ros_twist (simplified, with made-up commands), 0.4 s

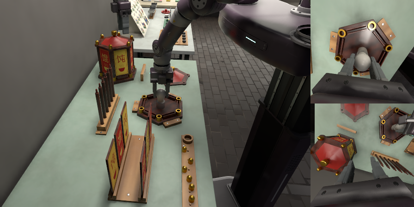R 452 -449 313, 1 0 -100, -24 97 0, 49. L 320 -229 86, 0 0 -100, -99 16 0, 44. Base. Camera 510 582 646, -16 -79 -59, -98 19 1

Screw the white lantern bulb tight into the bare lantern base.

right_twist: {linear: {x: 0.000, y: 0.000, z: 0.000}, angular: {x: 0.00, y: 0.00, z: 0.00}}
right_gripper: {position: 0.049}
left_twist: {linear: {x: 0.000, y: 0.000, z: 0.000}, angular: {x: 0.00, y: 0.00, z: -1.11}}
left_gripper: {position: 0.041}
cmd_vel: {linear: {x: 0.000, y: 0.000}, angular: {z: 0.000}}
